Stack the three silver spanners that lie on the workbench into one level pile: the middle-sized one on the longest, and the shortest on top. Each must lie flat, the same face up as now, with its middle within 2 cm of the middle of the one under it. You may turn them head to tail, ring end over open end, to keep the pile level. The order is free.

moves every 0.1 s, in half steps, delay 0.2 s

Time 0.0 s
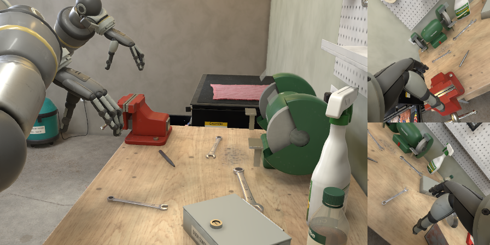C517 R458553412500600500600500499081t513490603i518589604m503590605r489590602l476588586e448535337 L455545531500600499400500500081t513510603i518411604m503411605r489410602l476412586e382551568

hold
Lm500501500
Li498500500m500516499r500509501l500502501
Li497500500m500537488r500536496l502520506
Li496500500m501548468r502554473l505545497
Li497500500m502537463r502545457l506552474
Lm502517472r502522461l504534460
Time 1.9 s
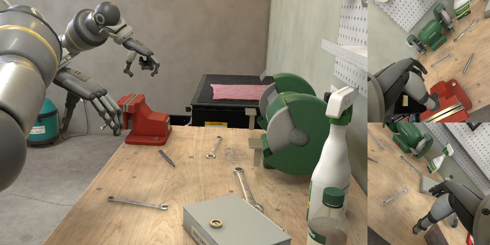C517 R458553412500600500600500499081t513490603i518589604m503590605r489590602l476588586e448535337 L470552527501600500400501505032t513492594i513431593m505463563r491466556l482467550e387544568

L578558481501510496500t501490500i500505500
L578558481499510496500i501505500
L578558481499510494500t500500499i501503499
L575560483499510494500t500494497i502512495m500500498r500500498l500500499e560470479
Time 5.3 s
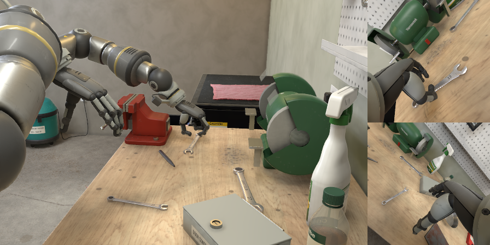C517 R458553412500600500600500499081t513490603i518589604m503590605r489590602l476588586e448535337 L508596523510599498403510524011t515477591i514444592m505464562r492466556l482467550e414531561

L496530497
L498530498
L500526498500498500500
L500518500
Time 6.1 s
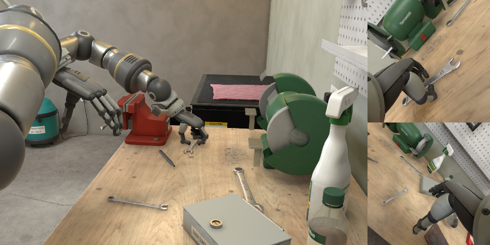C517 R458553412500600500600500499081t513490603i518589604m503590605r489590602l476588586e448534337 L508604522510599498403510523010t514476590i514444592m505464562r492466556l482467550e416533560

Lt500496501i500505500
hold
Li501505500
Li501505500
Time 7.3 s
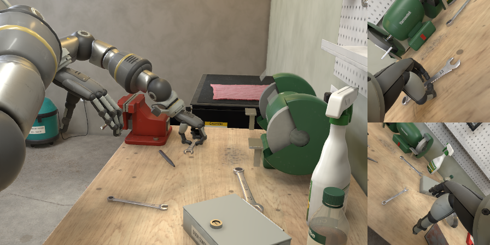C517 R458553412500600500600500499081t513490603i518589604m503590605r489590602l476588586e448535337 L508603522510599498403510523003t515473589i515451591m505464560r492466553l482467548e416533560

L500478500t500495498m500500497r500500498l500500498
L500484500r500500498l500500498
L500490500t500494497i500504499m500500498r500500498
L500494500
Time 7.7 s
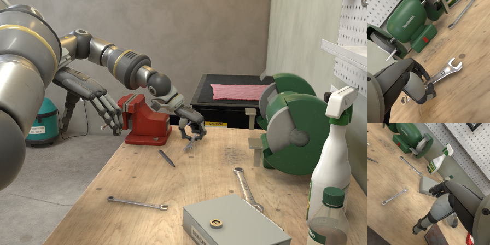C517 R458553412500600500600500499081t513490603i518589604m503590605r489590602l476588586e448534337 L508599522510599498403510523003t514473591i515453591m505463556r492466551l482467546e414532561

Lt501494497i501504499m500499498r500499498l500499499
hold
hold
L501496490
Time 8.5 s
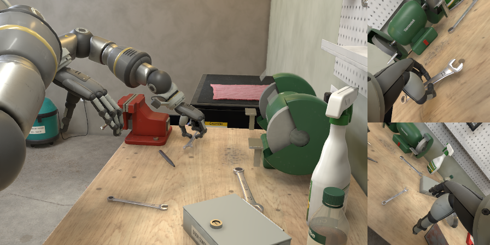C517 R458553412500600500600500499081t513490603i518589604m503590605r489590602l476588586e448534337 L508597519510599498403510523003t514473591i516453592m505462553r492466548l482466544e415530560

L503490413e544488474
L504496404499498506500e558488464
L503502397500494510500
L503506399500492514500
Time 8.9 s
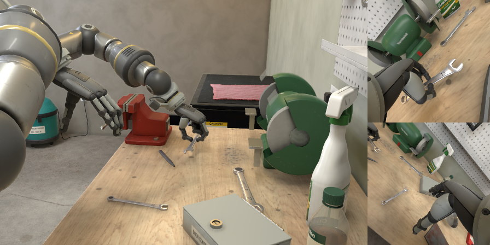C517 R458553412500600500600500499081t513490603i518589604m503590605r489590602l476588586e448535337 L508594502509600498403510523003t514473591i516453592m505462553r492465548l482465543e422527556

L502512405500490514500
L502520417500490514500
L503524430498492512500
L502524444499494508500
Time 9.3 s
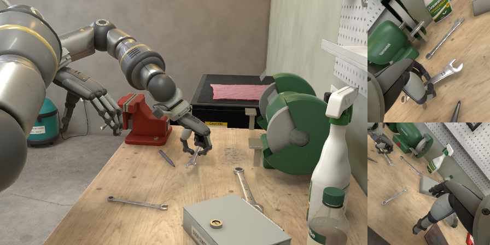C517 R458553412500600500600500499081t513490603i518589604m503590605r489590602l476588586e448535338 L509596481499600498401500516003t514473591i516453592m505462553r492465548l482465543e437523544

L502522460499496506500
L500520474
L500514486
L501508494500500500500
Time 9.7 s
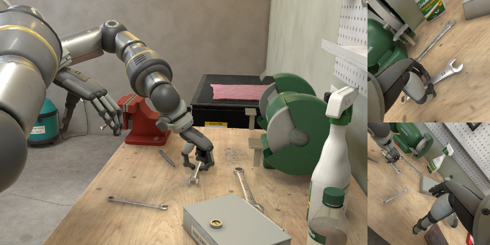C517 R458553412500600500600500499081t513490603i518589604m503590605r489590602l476588586e448535338 L509601471493600498401494513003t514473591i516453592m505462553r492465548l482465543e446523534

L500502498
hold
L500502500
hold
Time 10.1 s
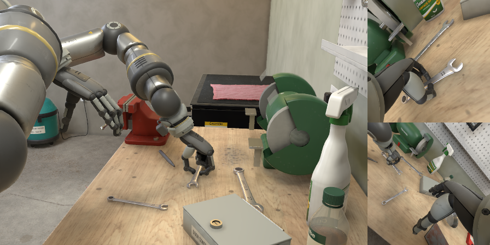C517 R458553412500600500600500499081t513490603i518589604m503590605r489590602l476588586e448535337 L509603469493600497401493512003t514473591i516453592m505462553r492465548l482465543e448524532

L500500500
Lt501495498i500503499
L500500500t500498499i500501499
Lt500501500i500500499
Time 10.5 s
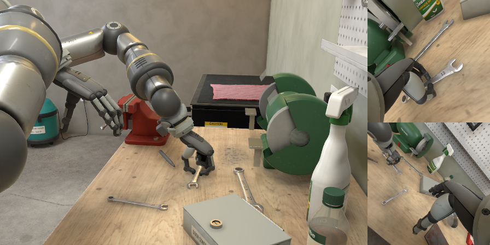C517 R458553412500600500600500499081t513490603i518589604m503590605r489590602l476588586e448535337 L509603469493600497401493512003t514473590i516452592m505462553r492465548l482465543e448524532

Li500499500
Lt500502500i500499500
Li500498500
Lt500503500i500496500
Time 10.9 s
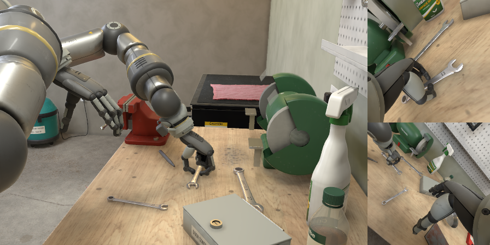C517 R458553412500600500600500499081t513490603i518589604m503590605r489590602l476588586e448535337 L509603469493600497401493512004t514474590i516451592m505462553r492465548l482465543e448524532

Lt500506500i499492499m500501504r500500503l500501501
Lt500504500m500501506r500501503l501502503
Lt500502500m500501506r500502504l500501503
Lt500499500i499499500m500500505r500501505l500501505
L500496500
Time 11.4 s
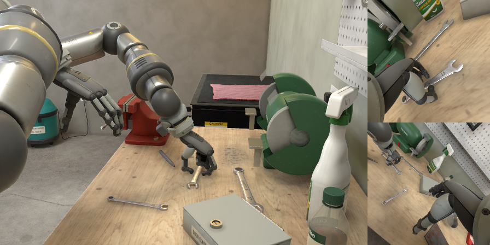C517 R458553412500600500600500499081t513490603i518589604m503590605r489590602l476588586e448535337 L509603469493600497401493512013t514479590i515444592m505463557r492465550l482466544e448524532

L500490500m500500502
L500480500r500500502
L498474502m500500501l501500501e493492505
L493466507e486488512
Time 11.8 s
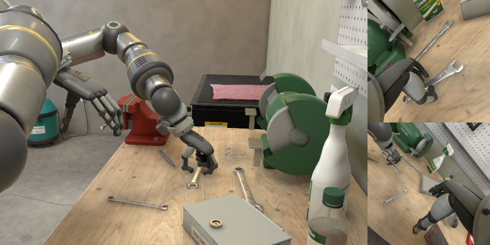C517 R458553412500600500600500499081t513490603i518589604m503590605r489590602l476588586e448535337 L509602469493600497401493512012t514478590i514443592m505464561r492466554l482467549e448524532

L487460516e479484519
L477452529
L465446543
L457440554501500496500
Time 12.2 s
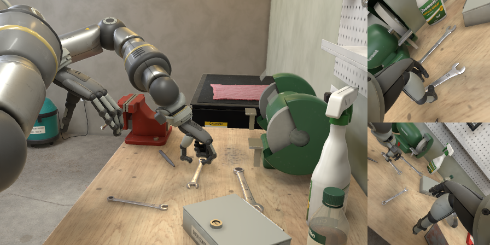C517 R458553412500600500600500499081t513490603i518589604m503590605r489590602l476588586e448535337 L508595470493600497401494512012t514478590i514443592m505464562r492466556l482467550e445521535

L453440560501500494500
L448442563501500494500
L448442565501500494500
L447444567501500494500
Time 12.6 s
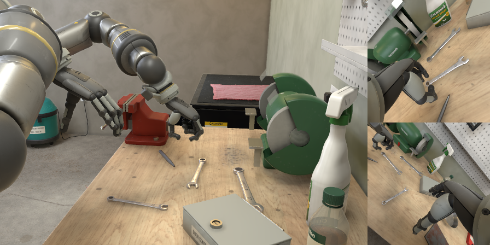C517 R458553412500600500600500499081t513490603i518589604m503590605r489590602l476588586e448535337 L499582481496600497401496512012t514478590i514443592m505464562r492466556l483467550e431517547

L447448567501500494500e411538555
L445450567501500492500e414552550
L445450569501500492500
L445452569501500494500
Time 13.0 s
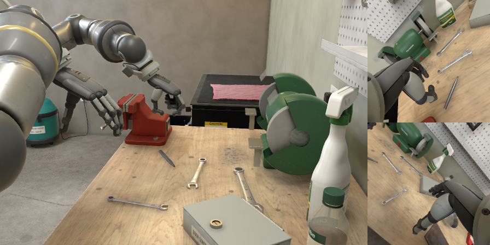C517 R458553412500600500600500499081t513490603i518589604m503590605r489590602l476588586e448535337 L488570495501600498401501512012t514478590i514443592m505464562r492466556l483467550e412521559

L445456567501500494500
L448462563501500494500
L453468558
L463476547502498498500
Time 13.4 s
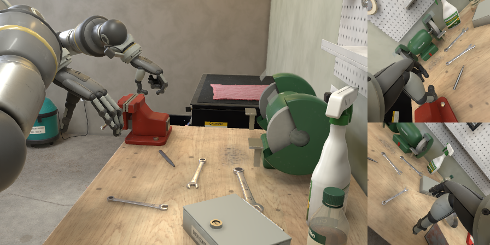C517 R458553412500600500600500499081t513490603i518589604m503590605r489590602l476588586e448535337 L476560510507600498401507512012t514478590i514443592m505464562r492466556l483467550e393536567

L472482538
L480488527500500498500
L485494518
L493496509
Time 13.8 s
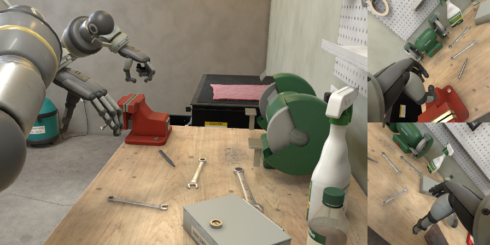C517 R458553412500600500600500499081t513490603i518589604m503590605r489590602l476588586e448535337 L467554521510600499401510512012t514478590i514443592m505464562r492466556l483467550e384548568

hold
hold
hold
Rm500499500
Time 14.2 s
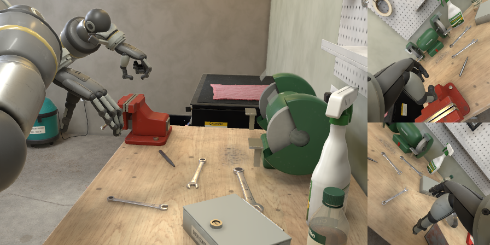C517 R458553412500600500600500499081t513490603i518589604m503590605r489590602l476588586e448535337 L465553523510599499401511512012t514478590i514443592m505464562r492466556l483467550e382551568

Ri498500500m500487500r500493501l500499501
Ri497500500m500460488r500468497l501483506
Ri496500500m501453471r501447476l505456499
Ri497500500m502463460r502454458l506447476
Rm502484468r502475461l504463460
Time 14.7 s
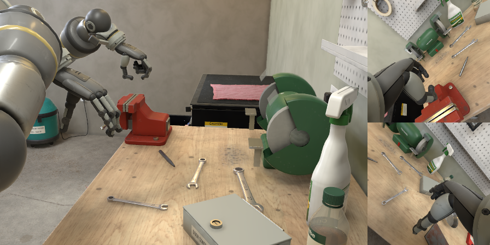C517 R458553412500600500600500499074t513490603i516589604m503563601r489570602l477578590e448535337 L465553523510599499401510512012t514478590i514443592m505464562r492466556l483467550e383551568

Ri499500500r500496477l501487466
Rr500499493l500501485
Rr500500495l501500496
R500498500t500503501i500497501l501500498
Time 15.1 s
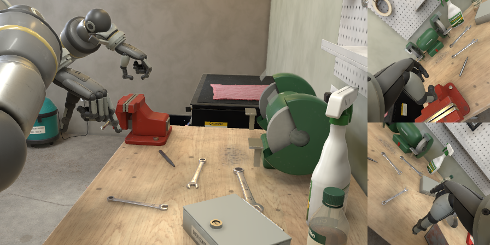C517 R458553412500600500600500499061t513490603i513589604m505537563r491534560l482532553e448535337 L465553523510599499401510512012t514478590i514443592m505464562r492466556l483467550e383551568

R500494500t500507501i500493501e496488497
R500494500t500509499i500490498e495484495
Rt500510494i500490493l500500499
Rt500511489i500490489
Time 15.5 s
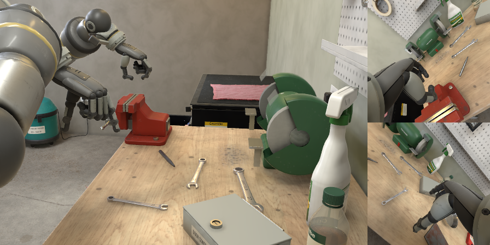C517 R458552412500600500600500499054t513494604i513583605m505537563r492534556l482533551e448534337 L465553523510599499401510512012t514478590i514443592m505464562r492466556l483467550e383551568

Rt500511488i500491489
Rt500510491i500491493
Rt501510495i501490496
R505500507t501510498i501490499
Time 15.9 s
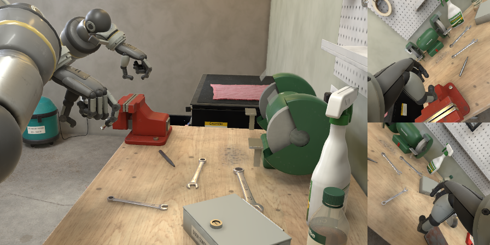C517 R458552412500600500600500499033t513508594i513570593m505537563r492534556l482533550e447532337 L465553523510599499401510512012t514478590i514443592m505464562r492466556l483467550e383551568

R517502519504502503500t501510500i500495500
R533504535505502505500t501508500i501495500
R549510550507504505500t500501500i500499500
R561516564509506505500t500502498i502491497m500500498r500500498l500500499
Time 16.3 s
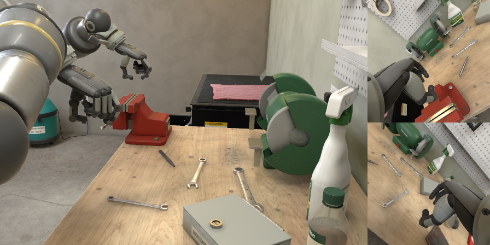C517 R460552415499600502600501498016t514520591i514560592m505537563r492534556l482533550e448533338 L465553523510599499401510512012t514478590i514443592m505464562r492466556l483467550e383551568

R574524576509508505500t499496500i500498500m500499500r500500499l500501500
R581536583506510503500t500500501l500500501e538512572
R586548590504510501500t500502500i500498500l500500501
R587558592502510498500t501513496i502488495m500500498r500500499l500500499
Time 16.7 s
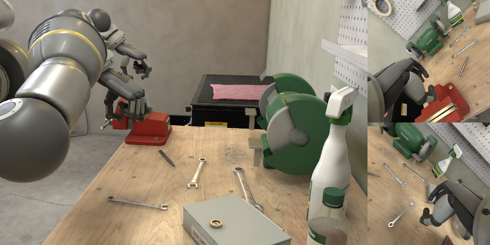C517 R474556429494600508600506494012t514521590i515555591m505537562r492534555l482533550e456536349 L465553523510599499401510512012t514478590i514443592m505464562r492466556l483467550e383551568

R583566591499512496500t500501500i500500501m500501500r500500501l501500500
R578572587495512493500t500499501i499504502
R569572579494508489500m500500501l500500501
R560568570492506487500
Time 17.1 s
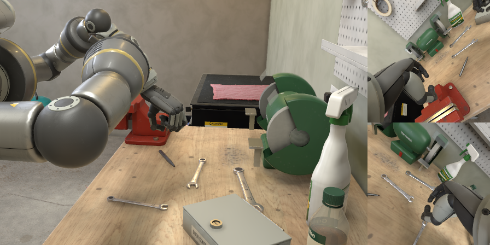C517 R493569449496600508599505485004t514527589i515550590m505537562r492533555l482533550e463540368 L465553523510599499401510512012t514478590i514443592m505464562r492466556l483467550e383551568

R550560558492506487500i500501500
R539550548492504487500
R531540537494502489500
R520528525495502491500
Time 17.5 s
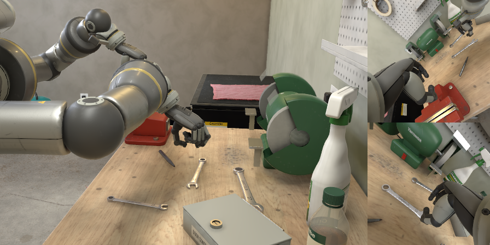C517 R505584463504600501598496481010t514523591i514556592m505536562r492534556l482533551e465545387 L465553523510599499401510512012t514478590i514443592m505464562r492466556l483467550e383551568

R512516514497500493500
hold
hold
R500500500
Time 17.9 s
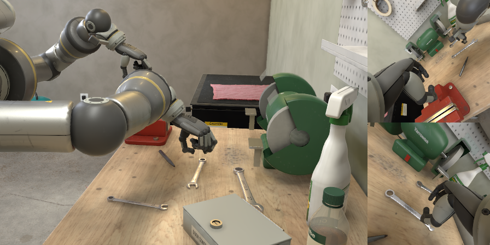C517 R509589468510599498597490480010t514523591i514556592m505536562r492534556l482533551e465547395 L465553523510599499401510512012t514478590i514443592m505464562r492466556l483467550e383551568

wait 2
R498508500
R498516502
R500528502
R502536502
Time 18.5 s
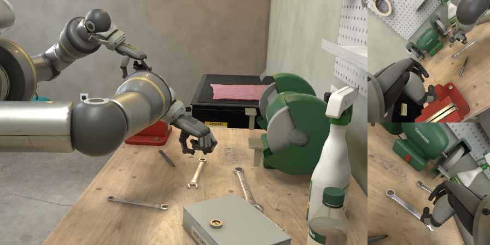C517 R509590468510599498597490480010t514523591i514556592m505536562r492534556l482533551e465547395 L465553523510599499401510512012t514478590i514443592m505464562r492466556l483467550e383551568

R500540502502502500500
R500540502
R500538502500500500500e495526503
R500530500
